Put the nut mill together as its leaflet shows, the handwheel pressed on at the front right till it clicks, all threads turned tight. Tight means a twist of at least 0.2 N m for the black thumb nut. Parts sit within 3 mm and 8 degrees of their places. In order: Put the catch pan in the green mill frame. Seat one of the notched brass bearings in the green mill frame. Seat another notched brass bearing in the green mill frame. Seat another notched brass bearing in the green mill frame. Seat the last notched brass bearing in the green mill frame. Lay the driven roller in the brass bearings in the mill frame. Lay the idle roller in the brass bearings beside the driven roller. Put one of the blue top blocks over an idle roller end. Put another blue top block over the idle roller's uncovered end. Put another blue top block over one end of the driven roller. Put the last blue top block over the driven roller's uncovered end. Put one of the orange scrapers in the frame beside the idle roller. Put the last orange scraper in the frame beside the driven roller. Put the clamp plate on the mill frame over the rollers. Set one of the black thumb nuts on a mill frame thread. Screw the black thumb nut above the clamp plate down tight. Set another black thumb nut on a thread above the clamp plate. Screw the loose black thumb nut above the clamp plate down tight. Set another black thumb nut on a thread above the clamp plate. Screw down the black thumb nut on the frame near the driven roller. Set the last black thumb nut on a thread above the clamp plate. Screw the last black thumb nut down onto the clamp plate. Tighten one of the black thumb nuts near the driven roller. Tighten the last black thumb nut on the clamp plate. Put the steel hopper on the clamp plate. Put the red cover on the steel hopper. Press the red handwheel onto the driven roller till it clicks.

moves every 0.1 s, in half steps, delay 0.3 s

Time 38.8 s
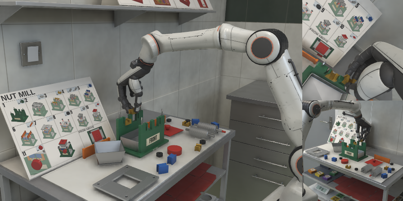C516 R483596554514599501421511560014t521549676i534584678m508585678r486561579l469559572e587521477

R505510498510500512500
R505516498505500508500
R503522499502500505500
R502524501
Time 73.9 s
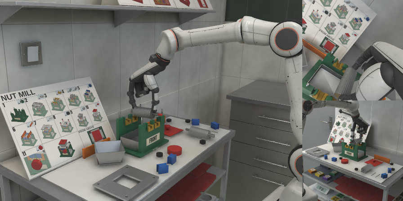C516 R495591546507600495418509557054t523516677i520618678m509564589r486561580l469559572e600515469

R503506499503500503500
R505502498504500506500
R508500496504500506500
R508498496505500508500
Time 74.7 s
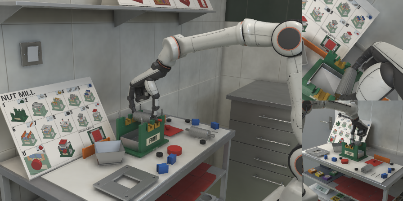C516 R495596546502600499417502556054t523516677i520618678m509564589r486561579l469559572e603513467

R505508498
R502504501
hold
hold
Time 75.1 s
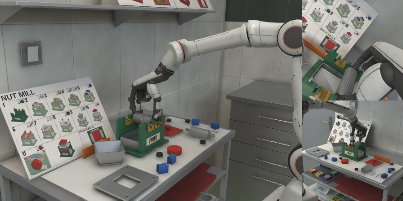C516 R495598546499600501417498556054t521516677i520618678m509564589r486561579l469559572e604513466

hold
R504498499t500522498i502478498
R504496499t500499500i500499500
Ri500501500
Rt500499500i500502500
R503498499t500499500i500502500
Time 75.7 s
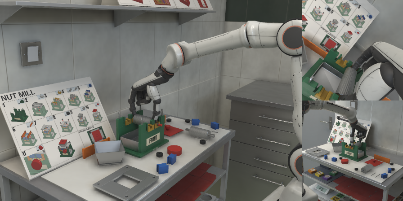C516 R495599546499600501417499556055t521514677i520618678m509564589r486561580l469559572e604513466

Rt500498500i500503500
Rt500492500i500508500m500499506r500497504l501497503
Ri501506500m500499508r500498504l501496505
Rt500495500i501503500m500499508r500497509l501497508
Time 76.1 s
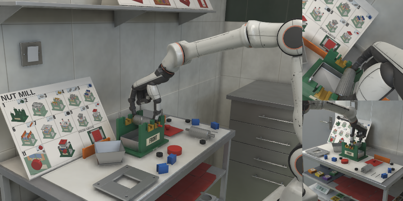C516 R495599546499600501417498556059t521512677i520621678m509564589r486561580l469559572e604513466

Rt500499500m500500508r500500506
R503488499t500501500m500499508r500499504
R503468499r500500503l501500502
R512446502r500500503l500500503
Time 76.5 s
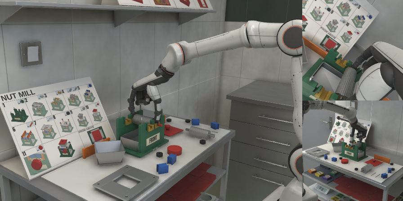C516 R495599546499600501417499556068t521506677i521626678m509563599r486558588l469556580e604513466

R529434508m500500501r500500503
R555446518500502500500m500500501r500500503l500500503
R586478527r500499502
R604510536r500499502l501500501
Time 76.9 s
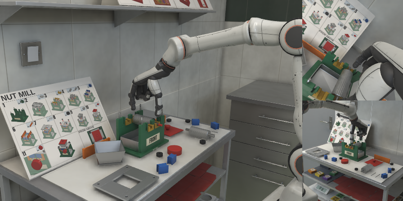C516 R498590547499600501417498556066t521506677i521626678m509562605r486558591l469556583e607512464

R608530537
R604542536
R600546534
R600548534501502498500
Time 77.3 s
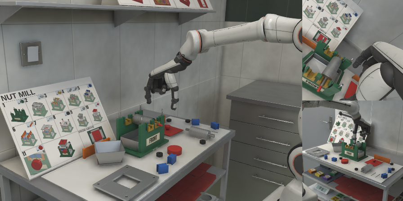C516 R518590554498600501418498557066t521506677i521626678m509562605r486557594l470556585e615511460

R600550534
R597550533
R593554531
R580552527
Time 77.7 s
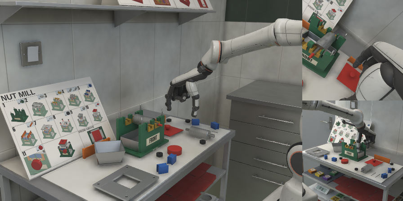C516 R539600561498600501418497557066t521506677i521626678m509562605r486557594l470556585e618510457

R551542517501502498500
R529528508
R512514502
R502502501
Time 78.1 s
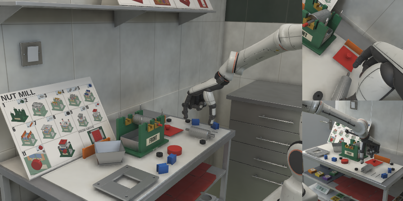C516 R556611567497600501418497558066t521506677i521626678m509562605r486557594l470556585e618511460

hold
hold
hold
hold
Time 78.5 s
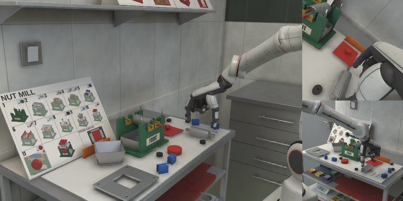C516 R557613567498600502418498558066t521506677i521626678m509562605r486557594l470556585e618511460

R499500497
R497500497
hold
hold
hold
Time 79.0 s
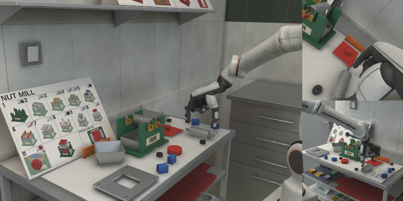C516 R557613567499600502419498558066t521506677i521626678m509562605r486557594l470556585e618511460

R503512499499500502500
R503526499
R501534498
R501530498
R501520498
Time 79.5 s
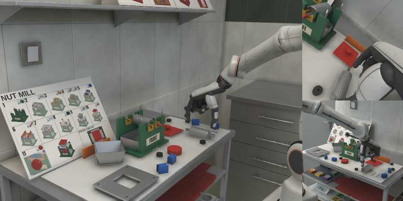C516 R557615567498600501419498558066t521506677i521626678m509562605r486557594l470556585e618511461

hold
hold
Rt500502500i500497500
Rt500505500i500495500
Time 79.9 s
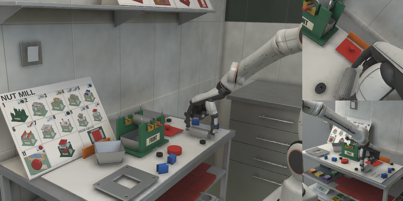C516 R557620567498600501419498558066t521506677i521626678m509562605r486557594l470556585e617511463

Ri500495500
Ri500495500
Rt500505500i500495500
Rt500505500i500499500
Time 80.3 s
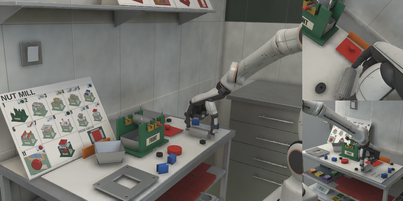C516 R557620567498600501419498558064t521507677i521623678m509562605r486557594l470556585e617511463

Rt500505500
Rt500506500
hold
Rt500506500
Rt500506500
hold
Rt500506500
hold
Rt501515500i501486500m500500498r500500498l500500498
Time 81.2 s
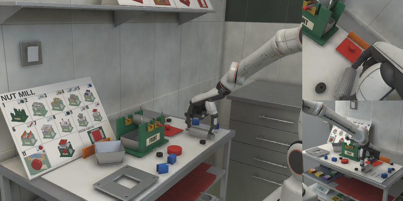C516 R557620567499600501419498558057t521513676i521621678m509562605r486557594l470556585e617511463

Rt502529497i503470497m500499495r500500496l500500496
R500498500t503542493i504459493r500500496l501500496
R501480498m500500495r500500496l501501496
R501454498t503543492i504459492m500500495r500500496l501501496
R494416498r500500496
R489382496500500500500m500500496r500501496l501501497
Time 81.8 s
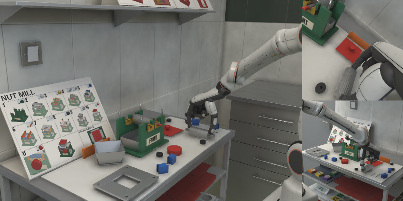C516 R557619567499600501418499558053t521516677i522618678m509561600r486557589l470556580e617511462

R477376487499500497500m500500496r500501496l500501497
R462382482
R440398472497500497500i502458492m500501496r499501496l500501497
R423410466497500497500
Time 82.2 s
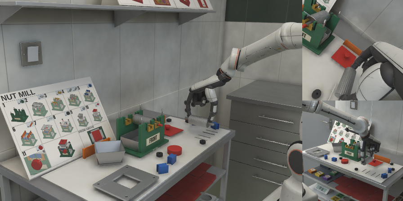C516 R554599566499600501419498558052t521516677i523618678m509561595r487558584l470557576e619510456

R409430458497500497500
R403448456m500502498r500502498l500501499
R396462454498500499500
R396468454498500499500
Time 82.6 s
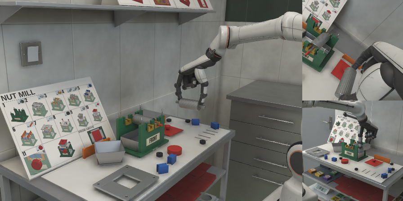C516 R538582559502600499419502558053t521516677i521618678m509562591r486558581l470558573e619510455

R394472453498500499500
R396476452498500499500
R396486454498498499500
R397502454
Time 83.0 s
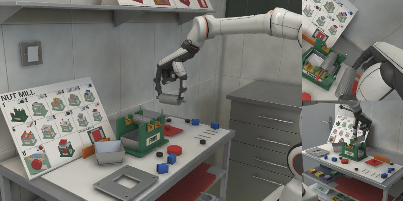C516 R515576549504600497419505558054t521516677i521618678m509564589r486560580l469559573e614511460

R412530460498500499500
R431552467
R461558484497500501500
R485546495
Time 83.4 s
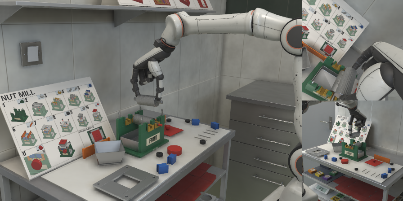C516 R494579539507600496419508558054t522516677i521618678m509564589r486560580l469559573e603513465

R502520501
R506500500
hold
hold
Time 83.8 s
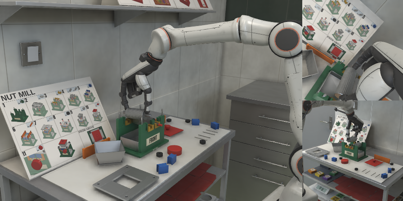C516 R488590536508600495419509558054t522516677i520618678m509564589r486560580l469559573e599514467

hold
Rt501542492i505458492r499501499
hold
R506492502
hold
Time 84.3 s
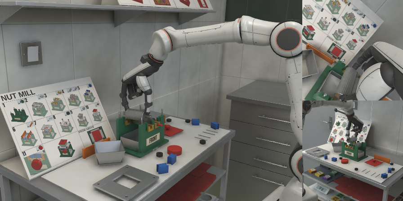C516 R488590537507600495419508558054t522516677i521618678m509564589r486560580l469559573e599514467

hold
hold
hold
R502494501499502497500
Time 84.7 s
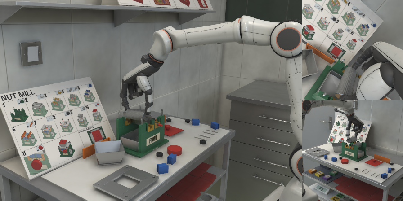C516 R488590537507600495419508558054t520516677i522618678m509564589r485561579l469559572e600514467

R501496503
R499500502499502497500
R502502501
R502506501
R499506502498500499500
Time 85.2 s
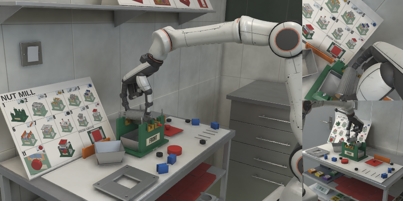C516 R488590537508600494420510559054t520516677i522618678m509564589r485561579l469559572e598515467

R499504502
R499504502502500501500
R504504499503500503500
R506502496504500506500t504542492
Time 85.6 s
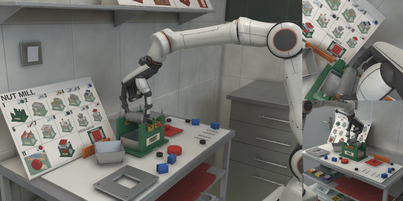C516 R488593537509599493420511559054t520516677i522618678m509564589r485561579l469559572e597515468

R508498496505500508500
R508496496505500508500
R508496496504500506500
R506500496504500506500
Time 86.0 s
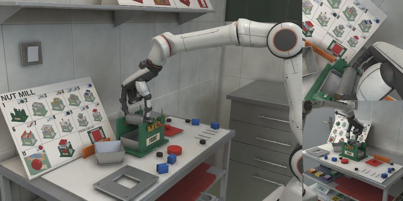C516 R488595537506600495420508559054t520516677i522618678m509564589r485561579l469559572e599514467

R506504496504500506500
R505508498
R504508499
hold
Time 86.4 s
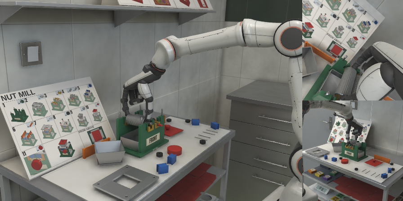C516 R489597537502600499420502559054t521516677i522618678m509564589r485561579l469559572e602513465

hold
R502494501
R502494501
R503500499t503532495i502468495
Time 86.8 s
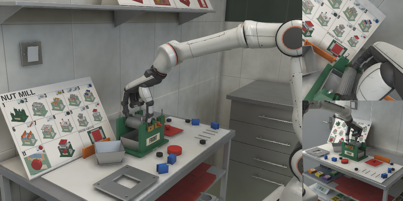C516 R489599537501600500420501559054t521516677i522618678m509564589r485561579l469559572e602513465

Rt501511499i501489499
R503496499t500499500i500501500
Rt500499500i500502500
Rt500499500i500502500
Rt500499500i500502500
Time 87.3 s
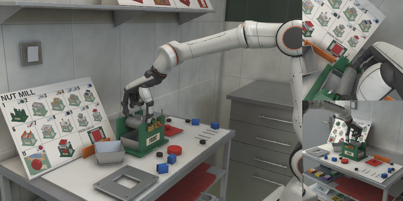C516 R489599537500600500419500559055t521515677i522618678m509564589r485561579l469559572e602513465

Rt500494500i500505500m500499502r500499502l500499502
Rt500491500i500508500m500499508r501496504l500500504
Rt500494500i500505500m500497511r500498509l501497507
Rt500499500i499501500m500498511r500499506l501499504
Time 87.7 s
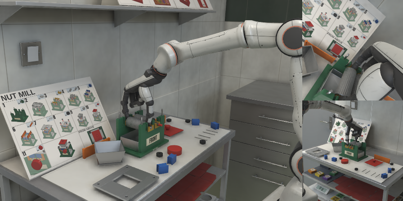C516 R489599537501600500420501559059t521512677i522621678m509564589r485561579l469559573e602513465

R504496501m500500508r500500504l501497507
R504476499i500498500m500501505r500500503l501498504
R503458499l501498504
R503464499r500500503l501500502
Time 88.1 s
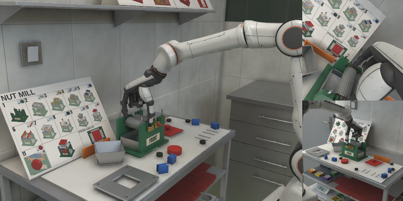C516 R489599537501600500420501559067t521506677i521627678m509561601r486558587l469557579e602513465

Rr500500503
Rr500500503l500500501
Rr500500503l500500501
hold
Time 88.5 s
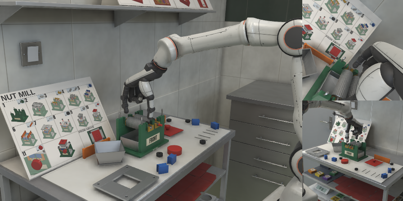C516 R489593537501600500420501559066t521507677i521626678m509562605r486557591l470555584e603513464

hold
hold
R501498498
hold
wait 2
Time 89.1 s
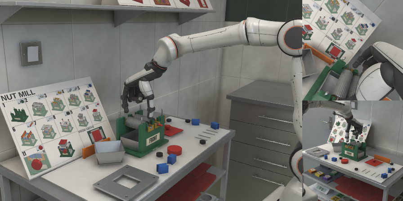C516 R489593537501600500420501559066t521507677i521626678m509562605r486557594l470555585e603513464

Ri500501500m500500501
Rt500495501i503507501m499501517
Rt500487500i507513501m498513545
Rt501481499i508514500m498553566
Rt501483498i509514499m501582554
Ri506511498m502562527
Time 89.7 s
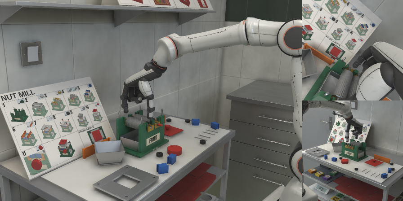C516 R489593537501600500420501559071t521504677i523630679m508561615r486557594l470555585e603513464

Rm502535503
Rm501514499
hold
R508488495t500505501i500494501m500492500
